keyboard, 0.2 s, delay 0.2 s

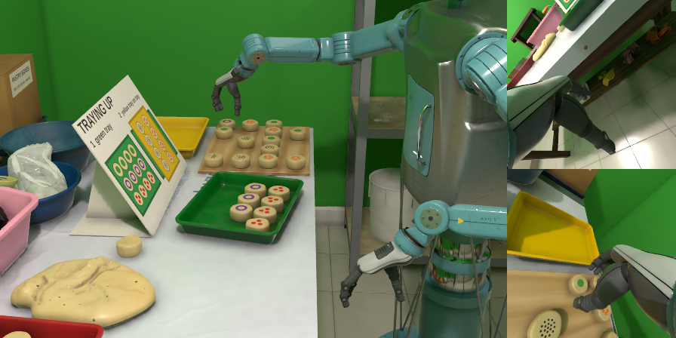R -87 557 1792, 0 100 0, -74 0 67, 64, tips 15 7 125, 21 86 126, 4 86 125. L 243 753 1079, 0 100 0, 100 0 4, 96, tips 15 12 123, 21 -106 124, 4 -106 125. Base. Camera 1449, 0 39 92, 100 1 0

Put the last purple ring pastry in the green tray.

R> a3 f17 w36 e4
